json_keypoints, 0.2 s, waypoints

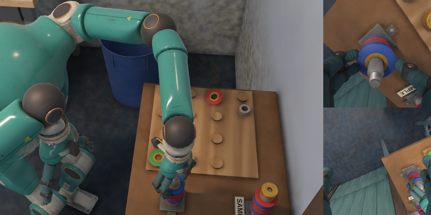R 393 -194 299, 0 0 -100, 0 100 0, 126, tips 0 -75 146, 12 74 147, -12 74 147. L 574 -24 112, 0 -2 -100, 36 93 -2, 50, tips 0 34 145, 12 -33 146, -12 -33 147. Base. Camera 768 -486 1089, -28 54 -79, 88 47 1
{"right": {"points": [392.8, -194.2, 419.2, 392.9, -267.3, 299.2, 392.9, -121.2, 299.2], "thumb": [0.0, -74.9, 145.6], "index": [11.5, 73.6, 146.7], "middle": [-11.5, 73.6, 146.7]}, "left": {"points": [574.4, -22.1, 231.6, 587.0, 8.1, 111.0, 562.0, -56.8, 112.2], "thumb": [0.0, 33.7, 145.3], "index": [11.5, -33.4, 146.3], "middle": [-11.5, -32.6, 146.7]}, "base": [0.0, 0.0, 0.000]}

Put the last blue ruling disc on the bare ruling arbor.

{"right": {"points": [392.6, -194.3, 419.2, 392.7, -267.3, 299.2, 392.7, -121.2, 299.2]}, "left": {"points": [574.1, -22.0, 232.0, 584.1, 1.3, 111.6, 564.4, -49.9, 112.5], "thumb": [0.0, 21.8, 142.8], "index": [11.5, -23.5, 144.9], "middle": [-11.5, -23.3, 144.7]}, "base": [-0.1, 0.1, 0.000]}
